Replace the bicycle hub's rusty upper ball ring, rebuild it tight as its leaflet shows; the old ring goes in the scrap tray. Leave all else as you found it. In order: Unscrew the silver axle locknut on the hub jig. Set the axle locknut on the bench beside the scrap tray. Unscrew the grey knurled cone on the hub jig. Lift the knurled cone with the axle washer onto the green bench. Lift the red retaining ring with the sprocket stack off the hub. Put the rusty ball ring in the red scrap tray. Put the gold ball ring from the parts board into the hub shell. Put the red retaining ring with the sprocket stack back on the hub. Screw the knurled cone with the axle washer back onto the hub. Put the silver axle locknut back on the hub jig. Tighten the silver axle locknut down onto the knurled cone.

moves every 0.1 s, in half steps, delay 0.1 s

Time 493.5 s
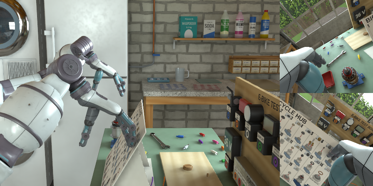C512 R476585495501600501599499513119t521486652i530630654m506630655e394600417 L462581647501600500401501486119t522514652i530370654m506370654e370578723

hold
R500496500 L500498500
R500488500e496486498 L500490500e506506495
R498478501e493474497 L498478501e511506492
R497468500e492462496 L497466500e510496490
R497462500e493458497 L497460500e510486490
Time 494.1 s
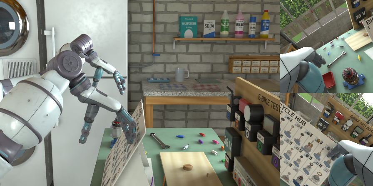C512 R476582495501600501599499513119t521486652i530630654m506630655e394597417 L462578647501600500401501486119t522514652i530370654m506370654e371579722

R499450498e496452501 L499450498e511478487
R500444500e500448503 L502444499502500499500e512472486
R501448502e498450501 L502446499e511472487
R500454500e496454501 L500454500e506472491
R500452500500500497500e494454499 L500454500e504468492
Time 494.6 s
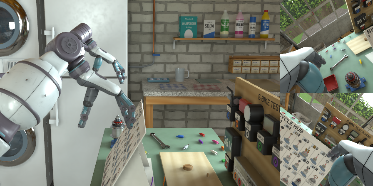C512 R476569495501600501599499513119t521486652i530630654m506630655e393585418 L462564647501600500401501487119t522514652i530370654m506370654e374573718

R500458500e494458499 L500460500500500500500e503470493
R500462500e496460501 L500462500e501472494
R500458500e497456502 L500456500e503468493
R500454500e496452501 L500454500e503464493
R500456500e496454501 L500456500e501464494
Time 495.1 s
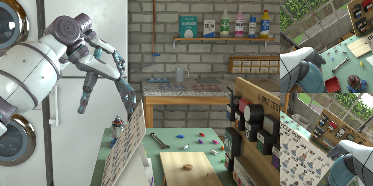C512 R476558495502600501599498513119t521486652i530630654m506630655e392574418 L462553647502600500401501487119t522514652i530370654m506370654e374565716

R500456500e496454501 L500458500e501464494
R500454500e496452501 L500454500e500464493
R499450498e496450501 L500450500e501462492
R500450500e496448501 L500448500e501460492
R500454500e493450500 L499452498e498460494
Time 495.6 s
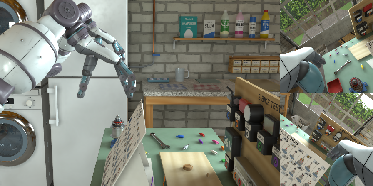C512 R476545495502600501599498513119t521486652i530630654m506630655e391561418 L462541647501600500401501487119t522514652i530370654m506370654e375556715

R500454500e493448500 L499454498e497460492
R499452498e490446500 L500452500e495458494
R499452498e489444498 L500452500500500497500e493458493
R500452500e489444498 L498452501e493458493
R500454500e490446500 L498454501e494460492
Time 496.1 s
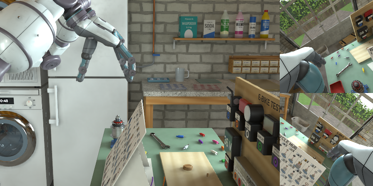C512 R476533494502600501599498513119t521486652i530630654m506630655e389548418 L462529647502600500401502487119t522514652i530370654m506370654e374545713

R498458501e488452501 L500460500e495462489
R500462500e486452501 L502462499e492462489
R502464499e483448500 L502464499e489462488
R502474499e479450498 L502476499500500503500e485466489
R501488502e484466499 L502488499e492482489
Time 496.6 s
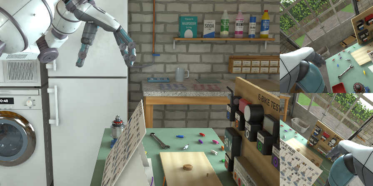C512 R476522494502600501599498513119t521486652i530630654m506630655e385532418 L462518647502600500401502487119t522514652i530370654m506370654e371533709

R502500503501500502500e493484500 L503498500e500500490
R503510500500500503500 L504510502e504514492
L504500502500500500500
hold
R497498500
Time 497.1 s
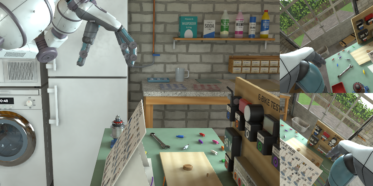C512 R477523495500600501599500513119t521486652i530630654m506630655e384529418 L463519647501600500401500487119t522514652i530370654m506370654e371534708

hold
L499496498 B500499500
B502497500
B505493501
B507488502
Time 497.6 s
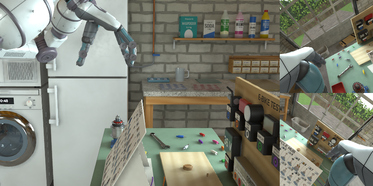C512 R477523494501600501599499513119t521486652i530630654m506630655e385530417 L463519646501600500401501487119t522514652i530370654m506370654e372534707

B509484502
B512480502
B514477502
R502498499 B516474503
B518471503
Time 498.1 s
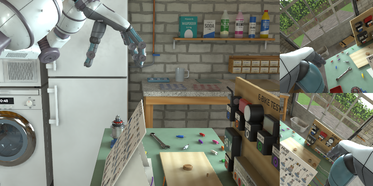C512 R485523486501600501599499514119t521486652i530630654m506630655e394529408 L470519638501600500401501486119t522514652i530370654m506370654e378534698

B520468504
B521466504
B522464504
B523462504
B524461504
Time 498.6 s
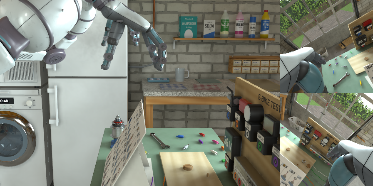C512 R498523474501600501599499515119t521486652i530630654m506630655e406529397 L481519625501600500401501485119t522514652i530370654m506370654e387534686

B524460505
B525459505
B525459505
B525460504
B524461504
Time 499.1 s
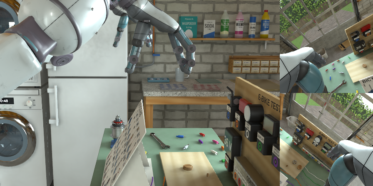C512 R515523458501600501599499517119t521486652i530630654m506630655e424529380 L495519610501600500401501483119t522514652i530370654m506370654e400534669

B523462504
B522463504
B521465504
B520467504
B519470503
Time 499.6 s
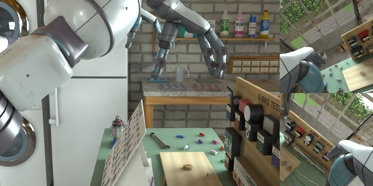C512 R530523444501600501598499518119t521486652i530630654m506630655e440529364 L509518595501600500402501481119t522514652i530370654m506370654e413534653

B517473503
B515476503
B512479503
B510483502
B508487501
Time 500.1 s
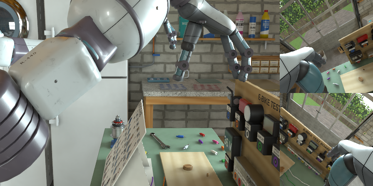C512 R541523435500600501598499519119t521486652i530630654m506630655e453529354 L518519586501600500402501480119t522514652i530370654m506370654e422534642

B505491500
B503496500
hold
hold
hold
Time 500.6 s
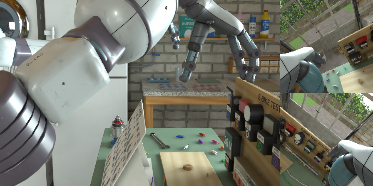C512 R543523433501600501598499519119t521486652i530630654m506630655e456529351 L520518584501600500402501480119t522514652i530370654m506370654e425534639

hold
hold
hold
hold
hold
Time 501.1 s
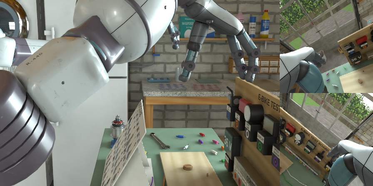C512 R543523432501600501598499519119t521486652i530630654m506630655e456529351 L520518583501600500402501480119t522514652i530370654m506370654e425534639

hold
Lm500501500
Li498500500m500518500
Li495500500m500549485
Li493500499m502566457
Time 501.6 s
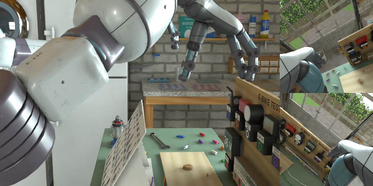C512 R543523433501600501598499519119t521486652i530630654m506630655e456529351 L520518583501600500402501480117t522514652i529370654m506383654e425534639

Li494500499m503551443
Lm503523458
hold
Lm500501494
Lm500500498
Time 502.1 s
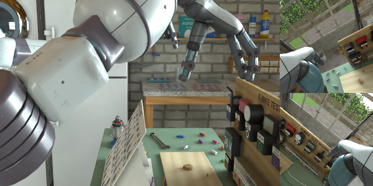C512 R543523433501600501598499519119t521486652i530630654m506630655e456529351 L520518584501600500402501480085t522514652i522371653m509445594e425534639

hold
L496506505500498500500t500497501i500510502
L486522515500494500500t500495501i500512502e468494523
L473542532500490500500i500510501e442494539
L461560548500486500500t500496500i500506500e425508547
L452576557500484500500t500494500i500506500
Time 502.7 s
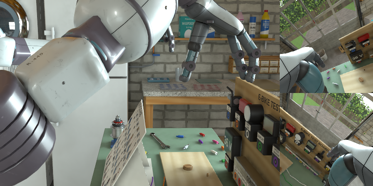C512 R544523432501600501598499519119t521486652i530630654m506630655e456529351 L518523586501600500403501477075t522509653i522382654m509445593e419533643

L450584561498480501500t500494500i500506500
L450582561498480501500t500494500i500506500
L449584562500480500500t500494500i500506500
L447584560500480500500t500494500i500506499
L446584561500480500500t499494500i499506497
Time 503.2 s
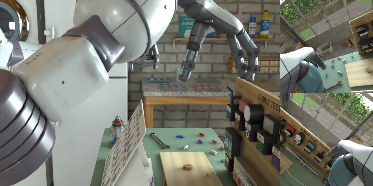C512 R543523433501600501598499519119t521486652i530630654m506630655e456529351 L505543602501600500408501461061t522500653i522392654m509445593e396540653

L447584563500480500500t499494500i500506493e401494527
L449586562498480501500t500494500i501505492e402486524
L449584562498480501500t500494500i501504492e405482519
L449584562500480500500t500495499i501504492e410478516
L450582561500480500500t500494496i501504492e418472513
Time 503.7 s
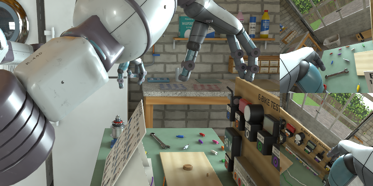C512 R543523433501600501598499519119t521486652i530630654m506630655e456529350 L491565617501600499417500445047t521491653i522402645m509445593e371539660

L452580557500480500500t501494492i502504493
L458568550500482500500t501496492i501504496
L465554540501488502500t501496491i501504498
L477536526501492502500t501496491i500504499
L489518513500496500500t501495492i500505500
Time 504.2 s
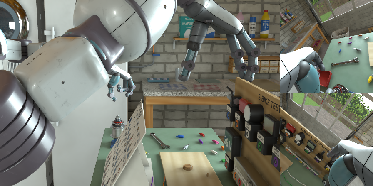C512 R543523433501600501598499519119t521486652i530630654m506630655e456530351 L480584631501600500426500433034t523482643i525409635m509445593e354532662

Lt501495493i500505500
Lt501496496i501505500
Lt501497498i501505500
Lt500497499i500505500
Lt500497500i500505500
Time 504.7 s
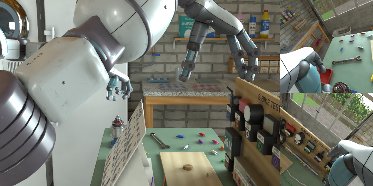C512 R543523433501600501598499519119t521486652i530630654m506630655e456530351 L478586633501600500427500431022t524474633i526418635m509445593e352531662

Lt500495500i501505500
Lt500495500i501505500
Lt500495500i501505500
L500500500501500502500t500495500i500505500
Lt500495500i500505500
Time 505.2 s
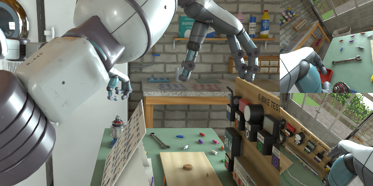C512 R543523433501600501598499519119t521486652i530630654m506630655e456530351 L478586633501600500427500431012t524468633i527425635m509445593e352531662

Lt500495500i500505500
Lt500496500i501505500
Lt500496500i501505500
Lt500495500
Lt500495500i500502500
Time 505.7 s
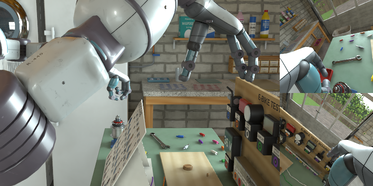C512 R543523433501600501598499519119t521486652i530630654m506630655e456530351 L478586633500600500427500431000t524460633i528434635m509445593e352531662

Lt500495500
L500510500500524500500t500495500
L500522503500558500500t500495500
L499534506497578500500t500495499
L497540507497582500500t500498499
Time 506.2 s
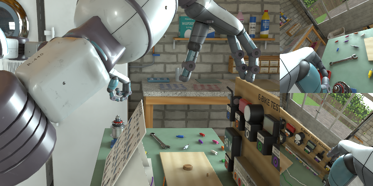C512 R544523433501600501598499519119t521486652i530630654m506630655e456530351 L478589633499600501412500452000t524453634i528435635m509445593e346526662

L499540506498578497500t500498499i500503499m500500499
L502538506498572497500m500500496
L502536506496566498500
L501532504497564500500t500498499m500500496
L501526504497562500500m500500496
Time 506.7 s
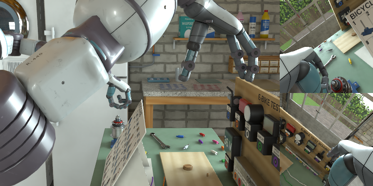C512 R543523433501600501598499519119t521486652i530630654m506630655e456530351 L478598634499600501400499509000t524452633i528435635m509445590e343524662

L502520503497558500500
L501512502497536500500
hold
hold
Li500501499
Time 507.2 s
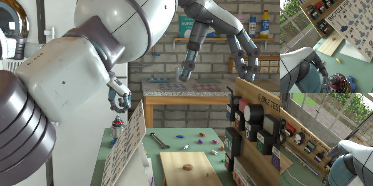C512 R544523433501600501598499519119t521486652i530630654m506630655e456530351 L478602635500600500411500546000t524452633i528435635m509445586e346528662

Lt500499499
L499504498
L496506495
L495506494
L495502494
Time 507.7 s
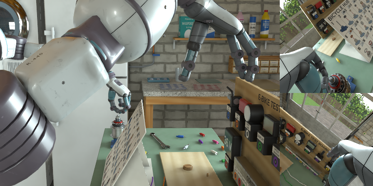C512 R543523433501600501598499519119t521486652i530630654m506630655e456530351 L478603634500600500411500545000t524452633i528435635m509445586e346528662

L496502491
L497504492
L499508496
L500508497
L500508500
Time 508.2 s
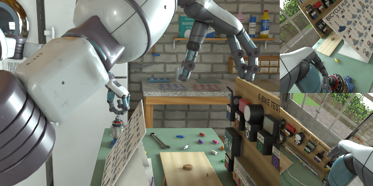C512 R543523433501600501598499519119t521486652i530630654m506630655e456530351 L477604633500600500411500545000t524452633i528435635m509445586e346528662

L500508500
L500500500t501496499i501503499
Lt501494498i501505498m500500498
Lt501493497i501506497m500500496
hold
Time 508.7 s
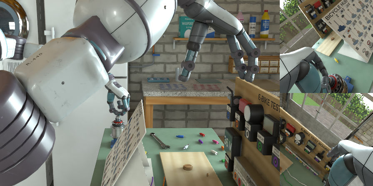C512 R543523433501600501598499519119t521486652i530630654m506630655e456530351 L477605632500600500411500545000t524451633i528436635m509445585e346528662

Lm500500496
Lm500499497
hold
Lt501496498i501503498m500500501
L500498500t500503499i499494500m500501506
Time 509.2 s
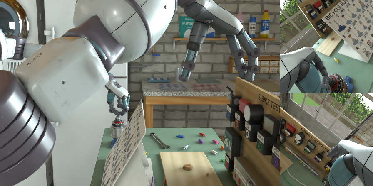C512 R543523433501600501598499519119t521486652i530630654m506630655e456530351 L477605632500600500411500545000t524451633i528436635m509444580e346528662

Lt500510500i499487500m500500507
Lt500511501i498487501m500500508
Lm500500507
Lm500501506
Lt500501500
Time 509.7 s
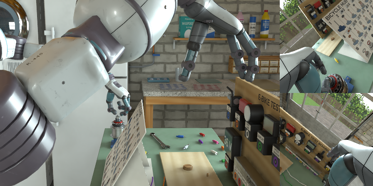C512 R543523433501600501598499519119t521486652i530630654m506630655e456530351 L477605632500600500411500545008t524462633i526422636m509445591e346528662

Lt500499500i500501500
L500506500
L500514500
L500514500
Li500501500
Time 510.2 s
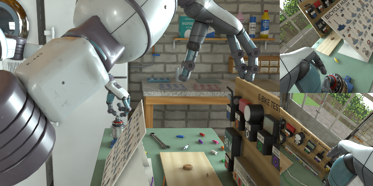C512 R543523433501600501598499519119t521486652i530630654m506630655e456530351 L477607632500600500411500545006t524461633i526423636m509446593e346529662

Lt500496500i501504500
Li501505500
Lt500499500i501505500
L500502500t500501499i500505500
Lt500499499i500502499
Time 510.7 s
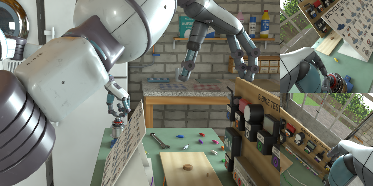C512 R543523433501600501598499519119t521486652i530630654m506630655e456530351 L477607632500600500411500545002t524459634i527428636m509446593e346529662

Lt502486493i502512492m500500497
Lt504474486i505522485m500501496
Lt505467480i507528479m500501496
L500500500m500500496
Lt505467479i507530478m500500496
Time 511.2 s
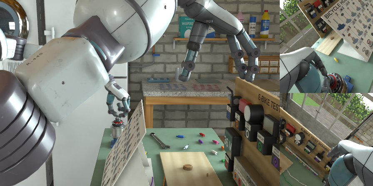C512 R543523433501600501598499519119t521486652i530630654m506630655e456530351 L477607632500600500411500545001t524459634i527428636m509447589e346529662

Lm500500496
Lm500500496
hold
L500502500500490500500i507530477m500500496
L500504500500472500500
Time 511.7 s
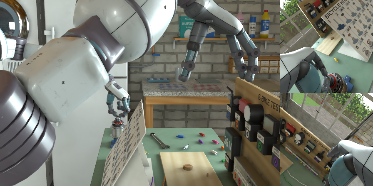C512 R543523433501600501598499519119t521486652i530630654m506630655e456530351 L477607632500600500411500545001t524459634i527428637m509446583e346529662

L500504500500462500500
L498506501500458500500m500498498
L500506503500452500500
L498508501500444500500
L498508501502440499500
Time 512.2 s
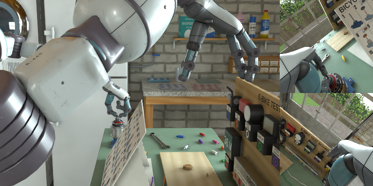C512 R543523432501600501598499519119t521486652i530630654m506630655e456530351 L477607632499600500401499510002t522459634i527428636m509445579e344526662

L498508501502436499500
L498508501500430500500
L498508501500424500500
L500508500501414502500
L499508498503404500500
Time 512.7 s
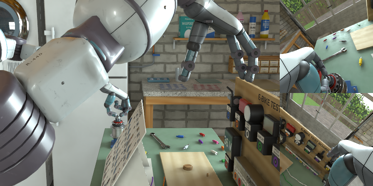C512 R543523432501600501598499519119t521486652i530630654m506630655e456530351 L477606633500600499412500452002t522459634i527428637m509444579e346529662

L499508498503400500500e579590487
L499508498501398502500e592594480
L502508499502398503500e603596472
L502508499502400503500
L503506498502422503500
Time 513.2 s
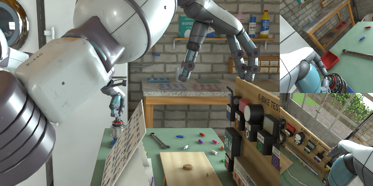C512 R543523432501600501598499519119t521486652i530630654m506630655e457530351 L476606632501600499481499402002t522459634i527428637m509444579e364549658

L503508498502450503500e560520484
L503508498502466503500e547468500
L504508499500470503500e545444507
L504508499500470503500e542444507
L504508499500472503500e540450503
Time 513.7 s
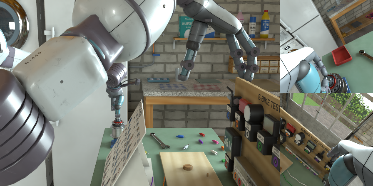C512 R543522433501600501598499519119t521486652i530630654m506630655e456529351 L476606632501600500521500402002t522459634i527428637m509444579e378550656

L504508499500472503500e537454500
L504508499500478503500e529468499
Le519486499
hold
L503508500500498500500
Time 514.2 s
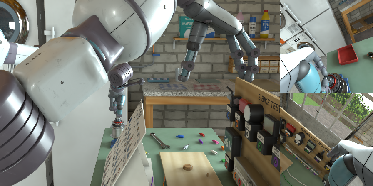C512 R543523432501600501598499519119t521486652i530630654m506630655e456530351 L476606632500600500537500407002t522458634i527428637m509444579e385540657

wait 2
Lt507469480i507529478
L504504499t503484492i503516491
L504502499t500501500i500501500
Li500499500
L503502500498506501500t500501500
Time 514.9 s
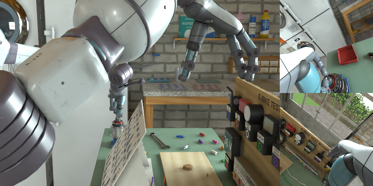C512 R543523433501600501598499519119t521486652i530630654m506630655e456530351 L476606632500600500537500407002t521459634i527428637m509444579e385540657

L503502500498544501500t500501500i500498500
L501502502500584500500t500502500i500498500e429468522
L497500502499606498500t501505500i500494500m500500501
L497498502499612498500t502504500i500495499m500501507
L497500502498612497500t502501500m500502509
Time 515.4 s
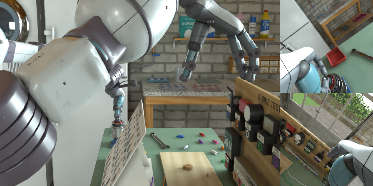C512 R543522433501600501598499519119t521486652i530630654m506630655e456529351 L477607632499600500480500402008t522463634i527423637m509445580e369534661

L500500500498610497500t501498499i499500499m500501509
L501500502498604497500t501498499m500500507
L500500500495598496500
L500500500495588496500
L501498502495576496500m499500501
